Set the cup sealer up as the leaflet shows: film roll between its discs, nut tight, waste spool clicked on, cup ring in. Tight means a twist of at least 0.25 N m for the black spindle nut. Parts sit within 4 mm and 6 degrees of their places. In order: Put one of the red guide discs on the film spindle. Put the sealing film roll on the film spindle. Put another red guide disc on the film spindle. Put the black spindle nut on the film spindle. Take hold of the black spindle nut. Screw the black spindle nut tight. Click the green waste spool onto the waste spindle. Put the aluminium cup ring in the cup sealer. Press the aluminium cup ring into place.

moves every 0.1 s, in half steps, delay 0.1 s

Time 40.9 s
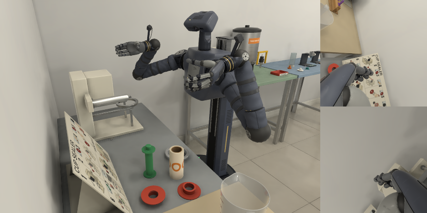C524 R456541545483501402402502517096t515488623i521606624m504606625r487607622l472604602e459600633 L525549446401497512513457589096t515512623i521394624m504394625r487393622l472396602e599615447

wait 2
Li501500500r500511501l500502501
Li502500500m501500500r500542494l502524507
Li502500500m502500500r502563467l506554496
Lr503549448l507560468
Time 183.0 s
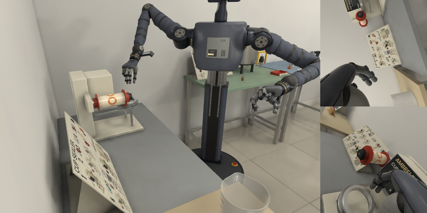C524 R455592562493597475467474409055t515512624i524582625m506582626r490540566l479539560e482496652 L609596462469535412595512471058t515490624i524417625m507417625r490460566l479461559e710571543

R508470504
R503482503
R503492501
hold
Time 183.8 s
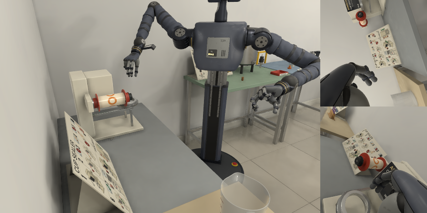C524 R458583563493596475467474409055t515512624i524582625m506582626r490540566l479539560e490494656 L609596462469535412595512471058t515490624i524417625m507417625r490460566l479461559e710571543

R482538475
R476554462e426510437
R472562457
R470564458
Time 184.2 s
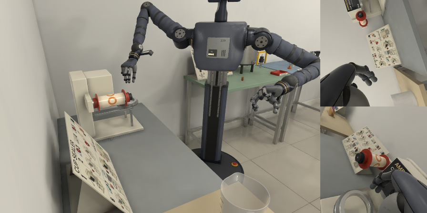C524 R454592557493597475467474409055t515512624i524582625m506582626r490540566l479539560e479494647 L609596462469535412595512471058t515490624i524417625m507417625r490460566l479461559e710571543

R474562465
R479556471
R488548483
R495542493
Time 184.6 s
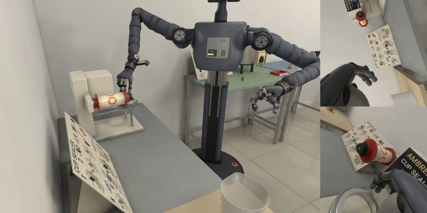C524 R448604550493597475467474409055t515512624i524582625m506582626r490540566l479539560e465503635 L609596462469535412595512471058t515490624i524417625m507417625r490460566l479461559e710571543

R501536497
R504532501
R507522502
R511512500
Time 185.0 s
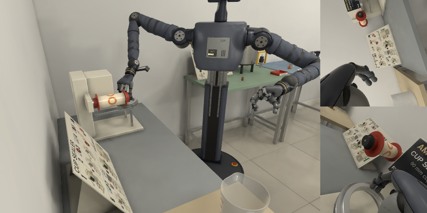C524 R448613549493597475467474409055t515512624i524582625m506582626r490540566l479539560e460509632 L609596462469535412595512471058t515490624i524417625m507417625r490460566l479461559e710571543

R515506499
R517502500
R513500500
Rt501498500
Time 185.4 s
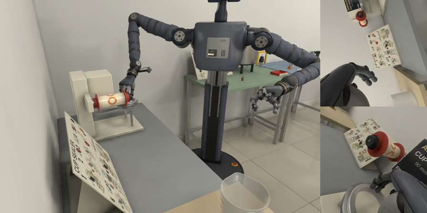C524 R451614549493596475467474409053t514514624i524582625m506582626r490540566l479539560e460510631 L609596462469535412595512471058t515490624i524417625m507417625r490460566l479461559e710571543

R504496501t502496501
R503488501
R498478501t502495500e510488516
R496468501e514480516
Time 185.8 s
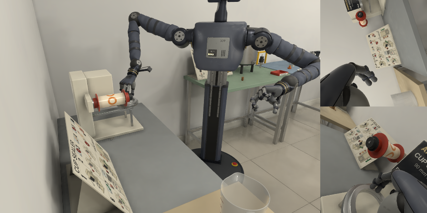C524 R452613549493597475467474409053t515514625i524582625m506582626r490540566l479539560e460509630 L609596462469535412595512471058t515490624i524417625m507417625r490460566l479461559e710571543

R495460504t500499500
R499458509t499501500
R505450515
R511444526t500501500
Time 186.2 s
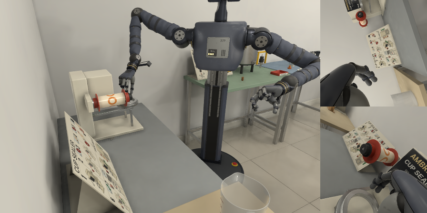C524 R451605550493597475467474409056t515510625i524582625m506582626r490540566l479539560e464503634 L609596462469535412595512471058t515490624i524417625m507417625r490460566l479461559e710571543

R517440536t500501500
R522436543
R521440541
R519448536
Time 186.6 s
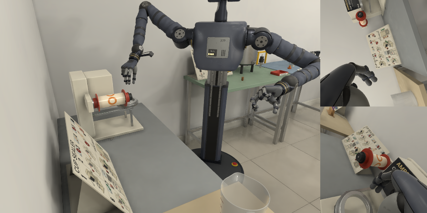C524 R455590558492596475467474409056t515511625i524582625m506582626r490540566l479539560e477494644 L609596462469535412595512471058t515490624i524417625m507417625r490460566l479461559e710571543

R514462527
R506476517
R502488506
hold
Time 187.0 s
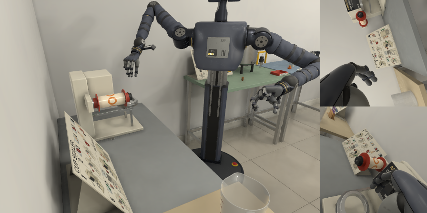C524 R458582563493596475467474409055t515511625i524582625m506582626r490540566l479539560e489493656 L609596462469535412595512471058t515490624i524417625m507417625r490460566l479461559e710571543

R500500500
hold
hold
hold
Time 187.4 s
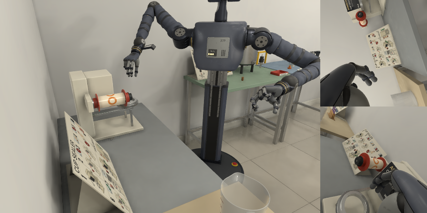C524 R458582563493596475467474409055t515511625i524582625m506582626r490540566l479539560e490493656 L609596462469535412595512471058t515490624i524417625m507417625r490460566l479461559e710571543

hold
hold
hold
hold
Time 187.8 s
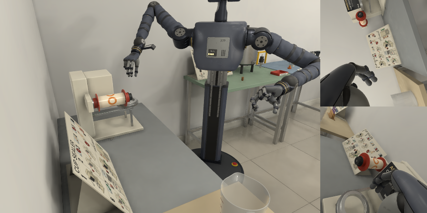C524 R458582563493596475467474409055t515511625i524582625m506582626r490540566l479539560e490493656 L609596462469535412595512471058t515490624i524417625m507417625r490460566l479461559e710571543

hold
hold
hold
hold
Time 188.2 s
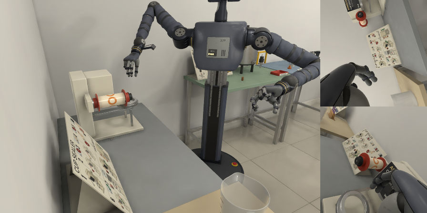C524 R458582563493596475467474409055t515511625i524582625m506582626r490540566l479539560e490493656 L609596462469535412595512471058t515490624i524417625m507417625r490460566l479461559e710571543

done
